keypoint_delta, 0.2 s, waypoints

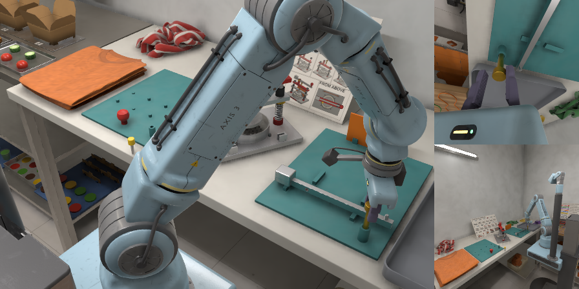R 288 628 662, -3 100 1, 14 -1 99, 34. Base. Camera 1580, -1 59 81, 100 2 0

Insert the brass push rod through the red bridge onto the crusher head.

R500500501506500533496500466 B500501500
